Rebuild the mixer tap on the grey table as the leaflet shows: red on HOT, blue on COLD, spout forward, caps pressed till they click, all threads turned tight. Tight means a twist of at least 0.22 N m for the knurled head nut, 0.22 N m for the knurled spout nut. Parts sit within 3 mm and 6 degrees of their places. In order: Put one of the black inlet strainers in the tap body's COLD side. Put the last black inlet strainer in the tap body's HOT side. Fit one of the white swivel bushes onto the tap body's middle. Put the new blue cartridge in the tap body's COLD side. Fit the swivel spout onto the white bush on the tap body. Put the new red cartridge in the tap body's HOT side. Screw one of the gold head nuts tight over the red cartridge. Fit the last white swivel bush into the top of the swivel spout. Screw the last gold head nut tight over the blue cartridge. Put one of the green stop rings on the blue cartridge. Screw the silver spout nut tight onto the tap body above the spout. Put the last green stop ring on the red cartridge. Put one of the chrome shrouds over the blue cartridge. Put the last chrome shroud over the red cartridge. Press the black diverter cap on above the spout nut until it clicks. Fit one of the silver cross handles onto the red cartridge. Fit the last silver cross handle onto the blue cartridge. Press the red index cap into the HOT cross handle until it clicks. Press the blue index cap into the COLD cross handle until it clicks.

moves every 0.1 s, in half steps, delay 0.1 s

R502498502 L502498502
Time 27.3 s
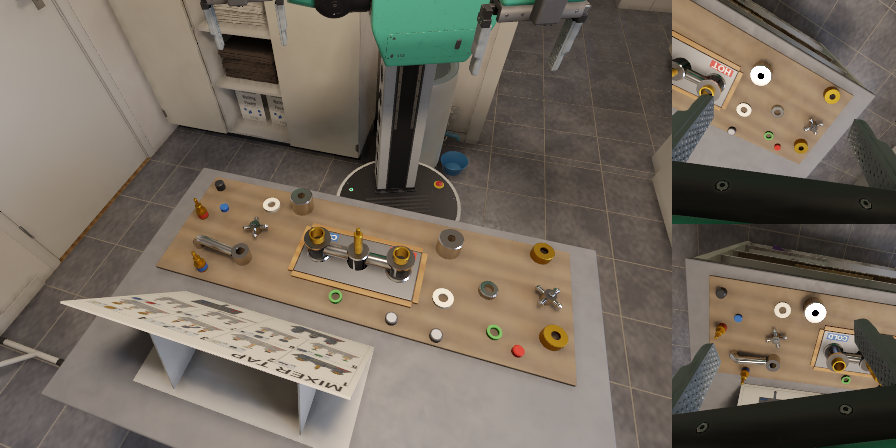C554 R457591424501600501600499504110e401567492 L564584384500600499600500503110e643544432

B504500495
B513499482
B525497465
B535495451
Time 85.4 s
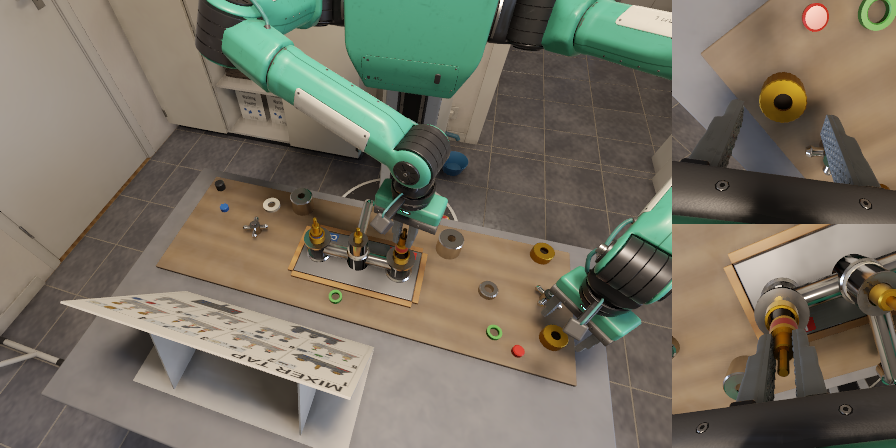C554 R526651350500600501411500546015e454573404 L593670311500600499453500588064e655584374

R500512502498500498500 L498534500
R500512502 L498528502e487512490
R498512504 L498520504e485504490
R498510504 L498512504e489504493
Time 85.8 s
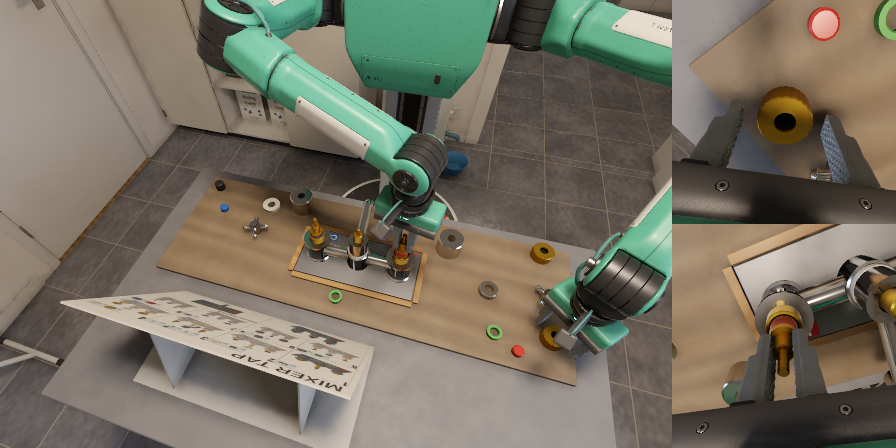C554 R526655350501600500411501546015e453575404 L593677310500600500453500588064e654586373

R498510504 L500506504500500500460e494510495
R500508502 L500502502500500500460e494510495
R500504502 L500500502500500500460e493504495
L500498502500500500490
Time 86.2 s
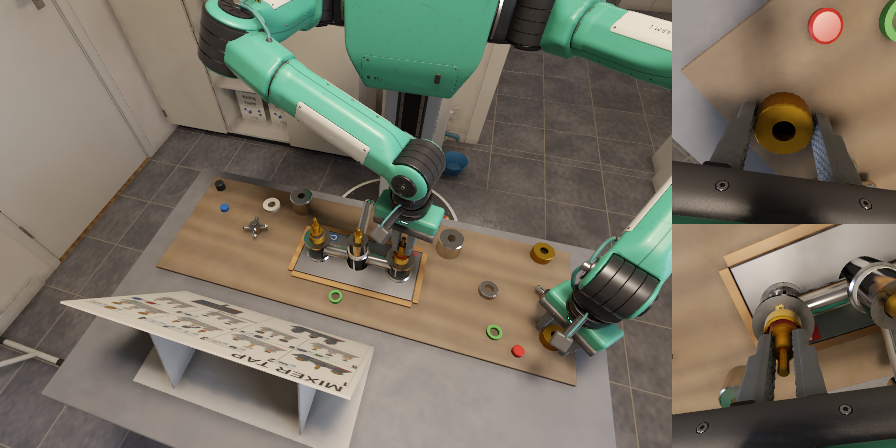C554 R526657350501600500411501546015e454576404 L593679310499600500453500588043e653587373

L500498502500500500490
L500498502498500500490
hold
hold
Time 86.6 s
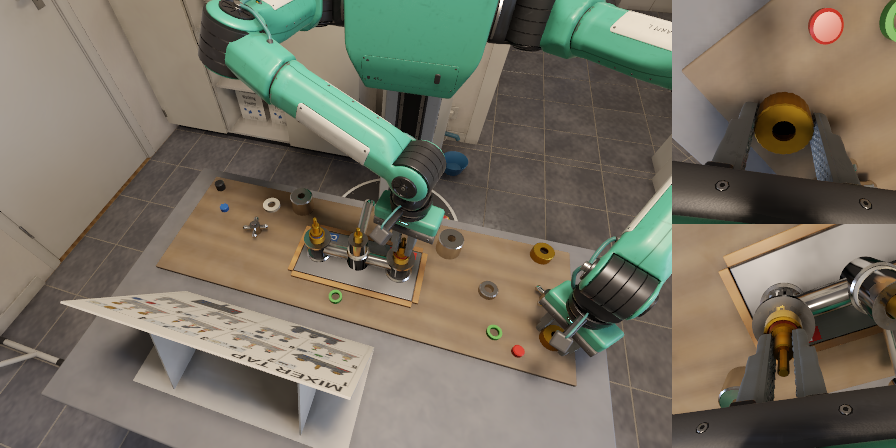C554 R526658350501600500411501546015e454576404 L593679310499600499453500588043e654587373

hold
hold
hold
R500498502
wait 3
R498498504500500500513
hold
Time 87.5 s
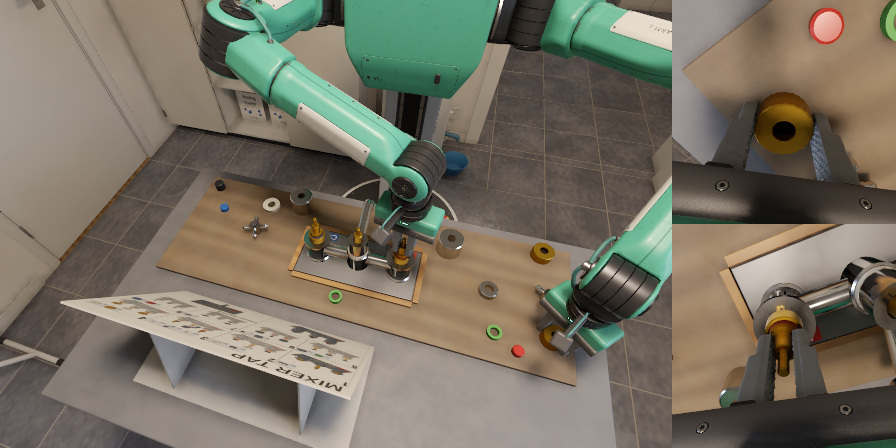C554 R526658350501600500411501546016e454576404 L593679310499600499453500588043e654587373

R500498502
R500498502
R500492502 L496494504
R498484504 L491486507
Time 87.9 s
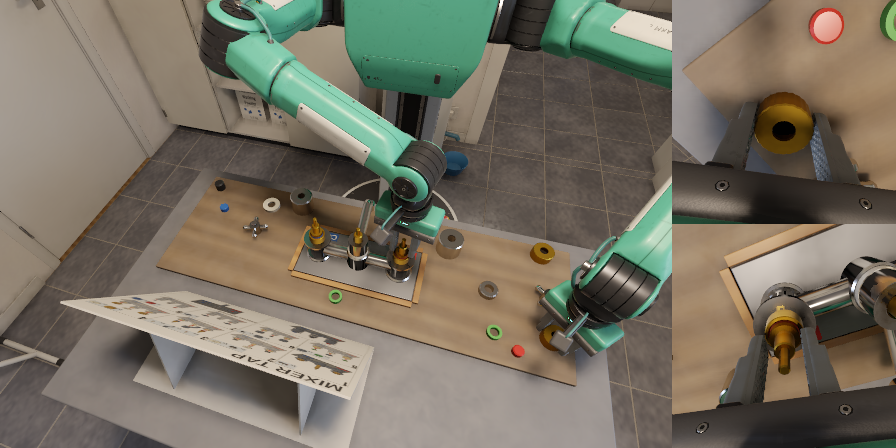C554 R526657350501600500411500546028e454576404 L593679310499600499453500588043e653587373

R498466504 L480472514500498500500
R495446506 L465462522500496498500
R487440513 L448454532500482498500
R473446521 L433448539500458500500
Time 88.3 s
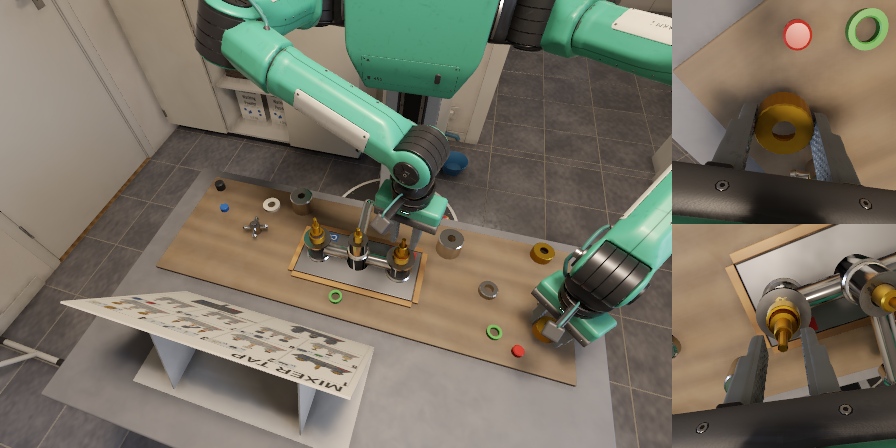C554 R525647351501600500411501546028e452571406 L586672314500600499448501585043e652583372

R452462533500502500500 L425446544500436500500
R433480545500504500500 L420448545502418500500e459462487
R421496554500506500500 L420450545502408500500e451458486
R417506557500506500500 L422452546500404498500e449460488
